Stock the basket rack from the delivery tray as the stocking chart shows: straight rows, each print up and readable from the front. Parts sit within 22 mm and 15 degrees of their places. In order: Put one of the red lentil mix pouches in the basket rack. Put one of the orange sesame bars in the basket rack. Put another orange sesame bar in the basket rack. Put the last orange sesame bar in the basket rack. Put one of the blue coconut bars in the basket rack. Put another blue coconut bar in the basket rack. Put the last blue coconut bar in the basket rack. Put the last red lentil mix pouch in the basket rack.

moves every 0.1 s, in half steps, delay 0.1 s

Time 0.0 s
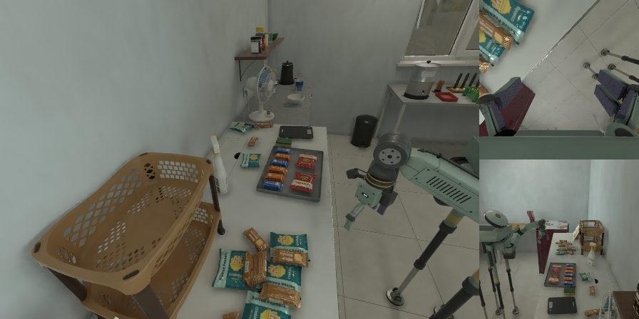C534 R582636361497600501587503550120e654613317

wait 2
B500498500
B501495500
B502493501
B502491501
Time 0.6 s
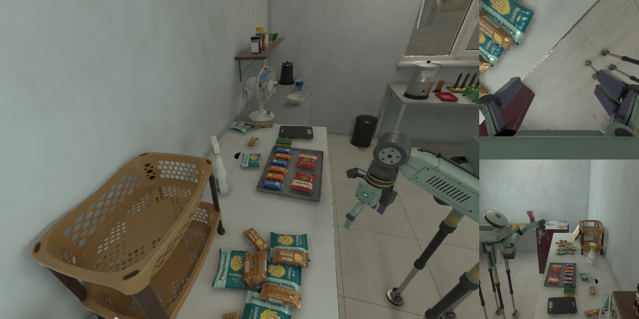C534 R582636362496600501587502550120e654613318

B502488501
B502486501
B503484501
B504482501
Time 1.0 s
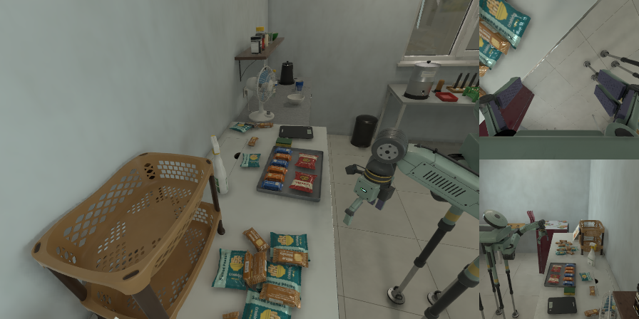C534 R583636366496600501586503550120e655613322

B504479502
B504477502
B504475502
B505474502
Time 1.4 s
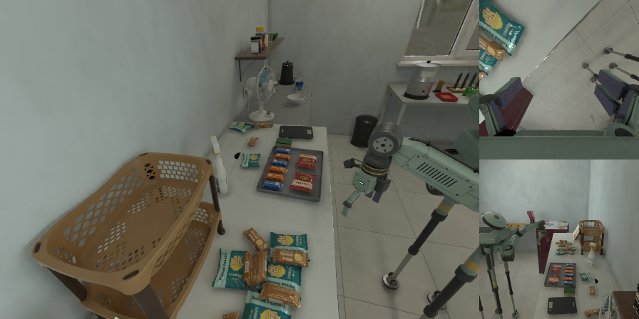C534 R585636374496600501586503551120e657613330

B506472502
B506470502
B506468502
B506465503
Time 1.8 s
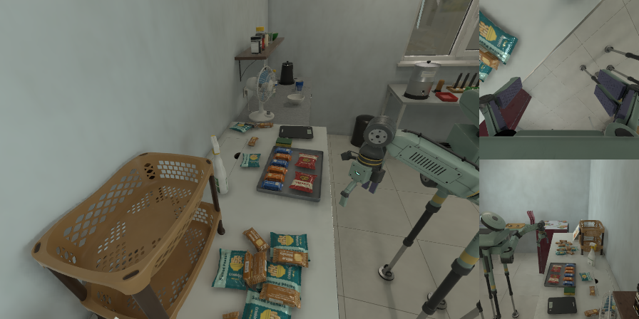C534 R587636385496600501586502551120e659613341

B507464503
B507462503
B508461503
B508460503
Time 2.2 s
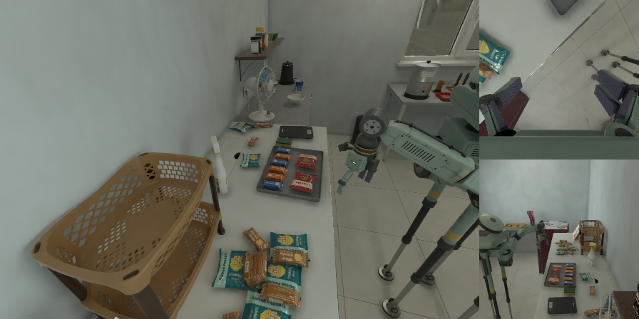C534 R590636399496600501585502552120e663613355

B508459503
B508457503
B508457503
B508455503
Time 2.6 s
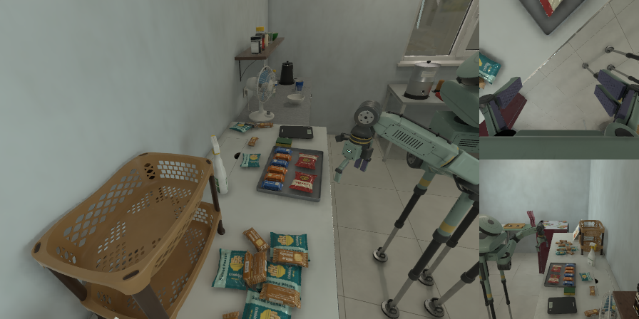C534 R593636415496600501585503553120e666613371

B509454504
B509453504
B509453504
B509452503
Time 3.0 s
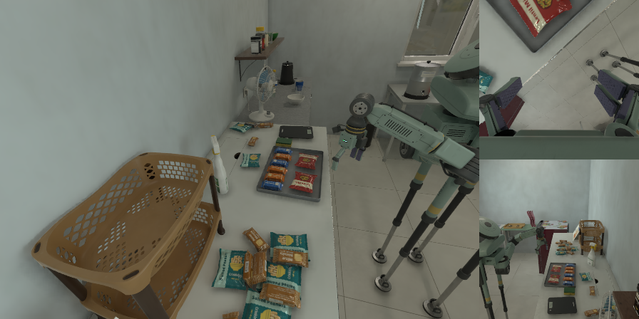C534 R596636432496600501584503554120e670613389

B509453503
B509451504
B509451504
B509451504
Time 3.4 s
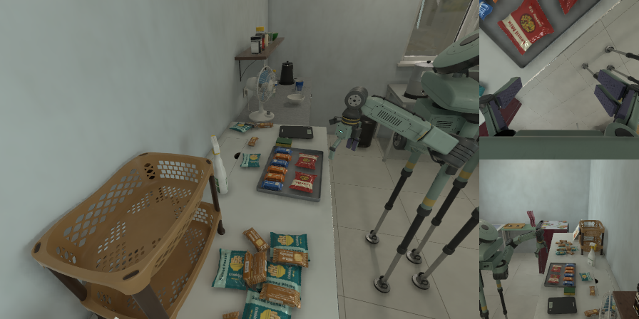C534 R599636451496600501584503554120e673613409

B510451504
B510450504
B510451503
B509451503
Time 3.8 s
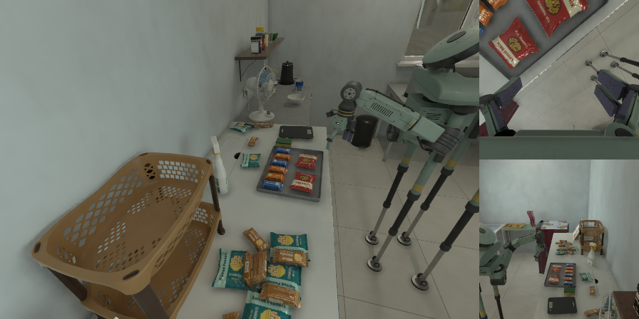C534 R602636469496600501583502555120e677613428

B509452504
B509452504
B509453504
B509454503
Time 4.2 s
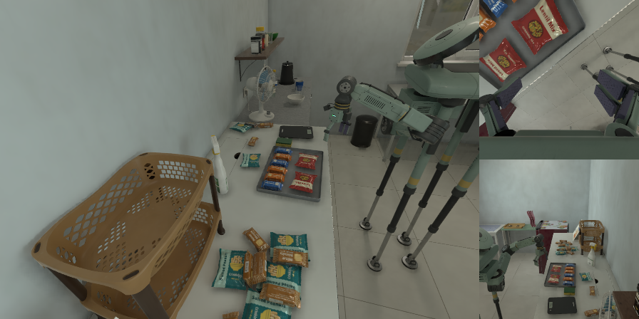C534 R605636488496600501583503556120e680613447

B509454503
B508455503
B508456504
B508457504
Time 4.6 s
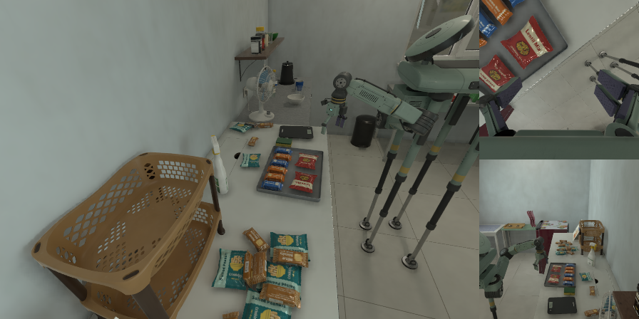C534 R607636505496600501582502557120e683613466

B508460503
B508461503
B507462503
B507462503
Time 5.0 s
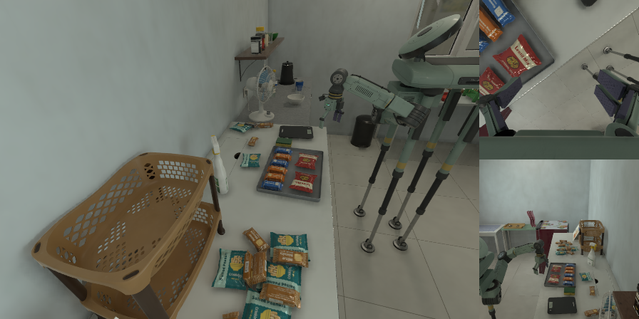C534 R609636521496600501582503558120e685613482

B507464502
B506467502
B506468502
B506469503
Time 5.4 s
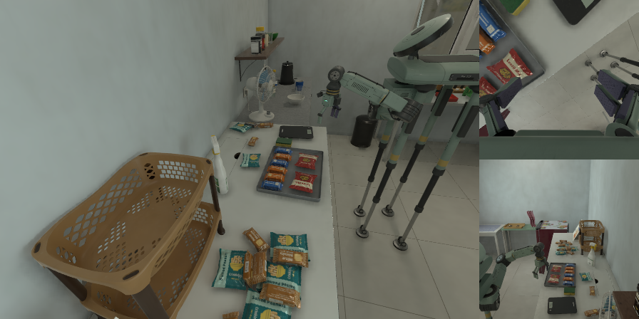C534 R611636534496600501581503558120e687613497

B506471503
B505474502
B504476501
B504478501
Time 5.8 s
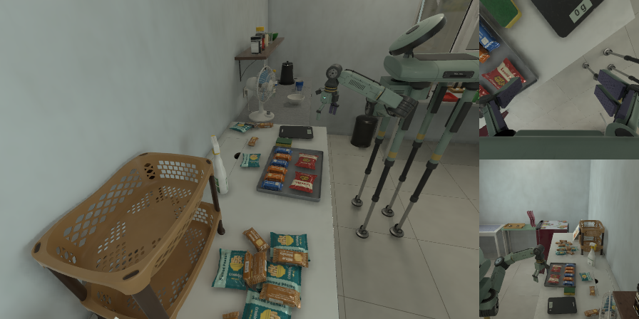C534 R612636545496600501581503559120e689613508

B504480502
B503482502
B503484501
B503487501
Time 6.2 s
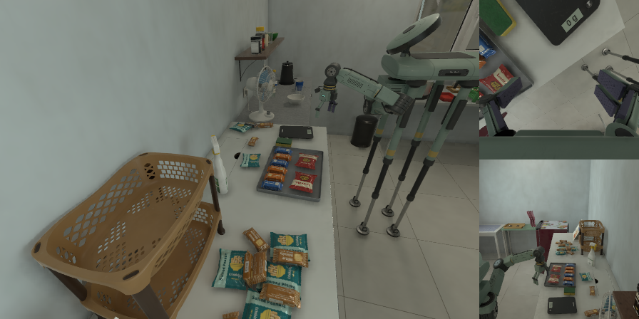C534 R613636552496600501581503559120e690613516

B502489501
B501491501
B501493500
hold
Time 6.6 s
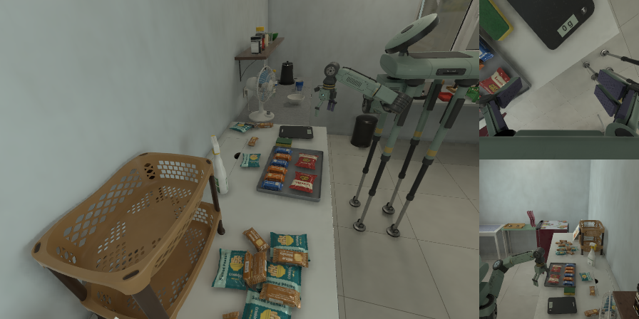C534 R614636556496600501580503559120e690613521

B501498500
hold
hold
hold
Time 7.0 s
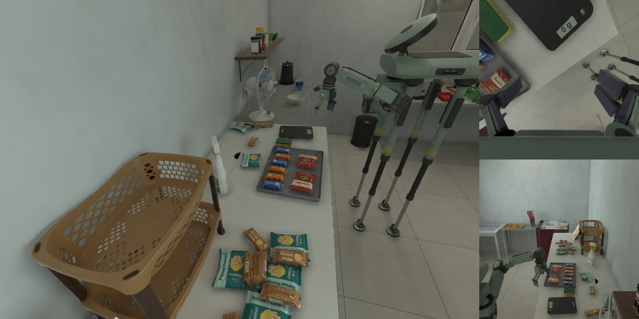C534 R614636557496600501580503559120e690613522

hold
hold
R494500501500500502500
R474502499498500508500
R446502495497502516500e487498505
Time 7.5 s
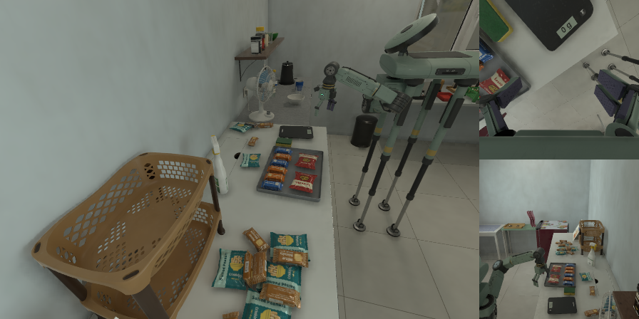C534 R613636557496600500580503559120e690613522

R416502493495504525500e480494508
R386498487491506535500e473494511
R359490481485510544500e467494513
R339480477479514551500e459494518
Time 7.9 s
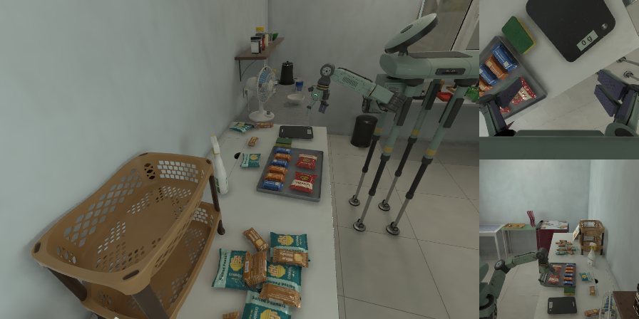C534 R597636556480598497580518557120e686612524

R324466473471518559500e457494520
R316448472462524564500e454494523
R323428475452528564500e454494525
R328410485444532564500e453494529
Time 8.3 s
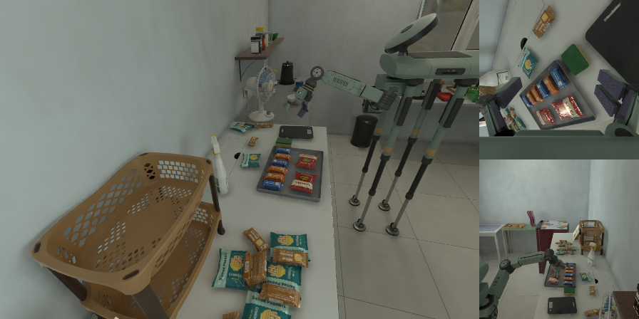C534 R562630550445582485572556540120e676610529

R343398500438534563500e455494529
R359388518432538559500e457494532
R382386537429540555500e461492531
R403394553429538548500e463494531
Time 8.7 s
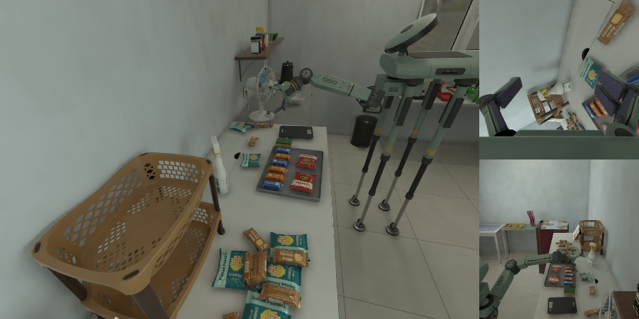C534 R530611549414544475546588494120e665609536

R423406566430536543500e467494530
R440422571433534535500e470496528
R459440569441528529500e477498524
R470456563450524524500e479500520
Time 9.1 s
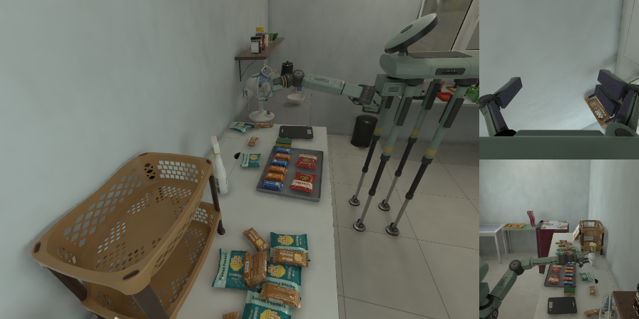C534 R513592561401508487514582444120e658607542

R481472551464518517500
R489482532478512510500
R496492518489506504500
hold
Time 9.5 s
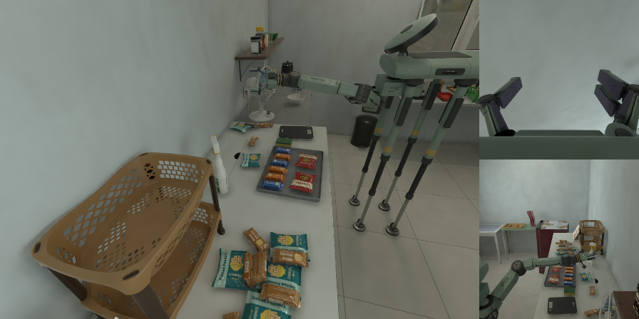C534 R508585572400494500496563423120e654606546

hold
hold
hold
R500498498498500502500
R499496496493500505500
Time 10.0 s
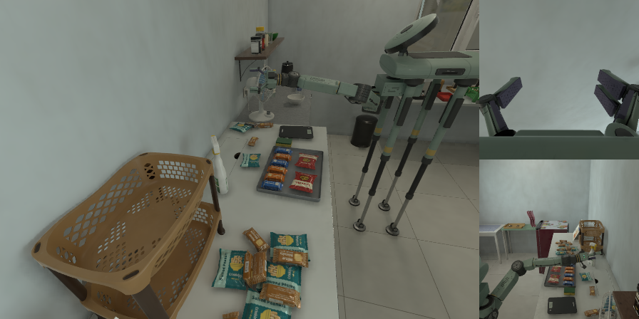C534 R508585572400494501495562422120e654606546

R500494492485502505500
R499494487476502507500
R499492484467502510500e506502493
R499496484461504510500e506504491
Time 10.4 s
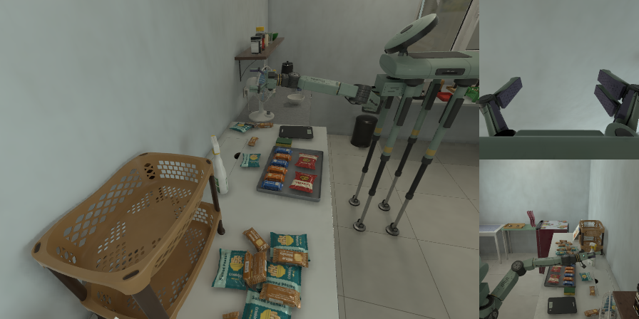C534 R508583571401490503492553416120e654607545

R502498482453504511500e508504489
R503506478445504511500e507508487
R503514476437504509500
R505526477429506508500
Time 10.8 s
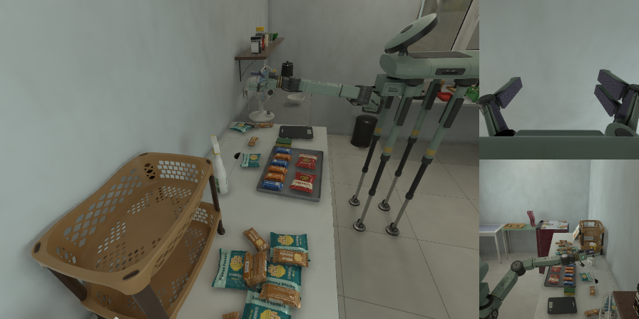C534 R508583567402485510487522403120e656608543

R505542475422506504500
R505558466418506499500
R507574458415506495500e512510484
R511590445412506490500
